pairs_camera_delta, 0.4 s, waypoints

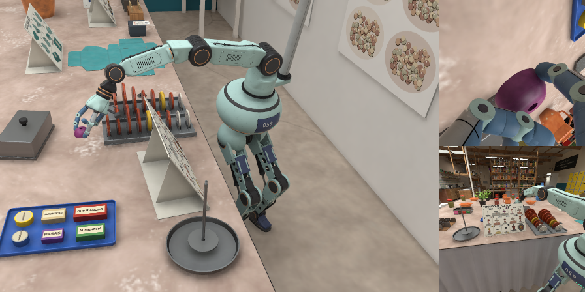R -519 -58 1650, -46 88 5, -56 -24 -80, 53, tips 0 28 102, 34 16 152, -33 17 152. Base. Camera 1060, 6 -82 -56

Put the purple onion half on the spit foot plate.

position x=+110 y=-29 z=-115 rotation rx=-5.0 ry=+11.9 rz=-6.7 grip=-15 thumb thumb_x=+0 thumb_y=+0 thumb_z=+0 index index_x=-9 index_y=-1 index_z=-1 middle middle_x=+10 middle_y=-2 middle_z=-2 | base forward=+0 left=+0 turn_left=+0.0
